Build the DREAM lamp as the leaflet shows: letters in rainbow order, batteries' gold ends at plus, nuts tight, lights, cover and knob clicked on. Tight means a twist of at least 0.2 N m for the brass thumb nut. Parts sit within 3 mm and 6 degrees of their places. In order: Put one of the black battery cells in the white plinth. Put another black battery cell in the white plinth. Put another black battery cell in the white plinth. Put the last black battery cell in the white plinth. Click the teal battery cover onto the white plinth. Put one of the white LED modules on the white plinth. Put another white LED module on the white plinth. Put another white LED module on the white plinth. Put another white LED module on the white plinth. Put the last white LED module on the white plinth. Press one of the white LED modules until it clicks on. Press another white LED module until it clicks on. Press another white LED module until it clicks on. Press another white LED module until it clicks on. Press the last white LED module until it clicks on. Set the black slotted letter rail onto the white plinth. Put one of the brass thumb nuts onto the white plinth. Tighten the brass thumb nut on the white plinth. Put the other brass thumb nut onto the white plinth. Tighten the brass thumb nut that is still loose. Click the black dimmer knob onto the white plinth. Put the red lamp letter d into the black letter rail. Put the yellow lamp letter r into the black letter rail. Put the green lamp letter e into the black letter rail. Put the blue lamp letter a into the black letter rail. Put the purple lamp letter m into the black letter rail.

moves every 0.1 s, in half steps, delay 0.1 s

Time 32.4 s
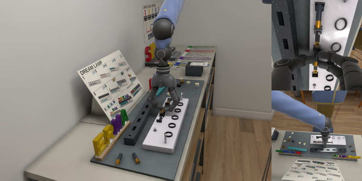C523 R524622469496600491593500464006t500484658i515513660m485513660e568477556

R500508494516500494500
R501504496509500496500
hold
hold
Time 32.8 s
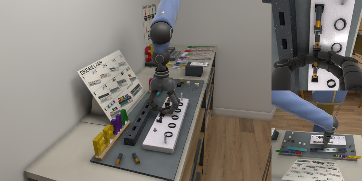C523 R524624469500600502593500464006t500484658i515513660m485513659e561475546

hold
Rt500504498i500496498m500496498
R501500498t500499500i500499500m500499500
Rt500498500i500502500m500501500
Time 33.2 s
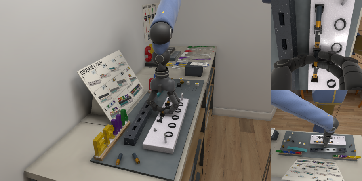C523 R524624469501600502593500464006t500484658i515513660m485513659e561475546

Rt500497500i500503500m500503500
Rt500496500i500505500m500505500
Rt500496500i500507501m500508501
Ri500508501m500508502
